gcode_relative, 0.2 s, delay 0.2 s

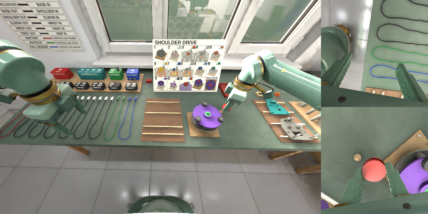R 538 -319 99, 0 0 -100, -84 54 0, 37. L 410 298 172, 0 0 -100, 100 -9 0, 77. Base. Head 0 51. Camera 212 0 495, 63 0 -78, 0 -100 0

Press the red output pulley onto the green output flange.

T1 G91 G1 X-11.3 Y42.8 Z13.8 A-0.4 B0.3 C3.4 S0.0
